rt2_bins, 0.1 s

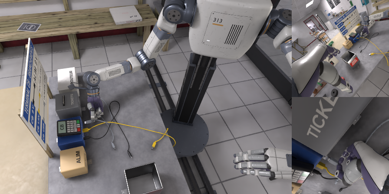R 432 -531 854, 88 36 -31, -27 -14 -95, 0, tips 18 34 107, 19 50 109, 6 45 62, -10 43 56, -22 42 50. L 652 93 1179, -11 -33 -94, -2 94 -33, 96, tips 15 12 123, 21 -106 124, 4 -106 125, -13 -107 122, -28 -104 102. Base. Camera 956 -214 1774, -63 -7 -77, -18 98 6

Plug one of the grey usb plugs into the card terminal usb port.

0 128 128 128 130 127 128 255 128 128 128 128 128 128 128 128 128 128 128 128 128 128 128 128 128 128 128 128 128 0 128 128 128 128 128 128 128 128 128 128 128 128 128 128 128 128 128 128
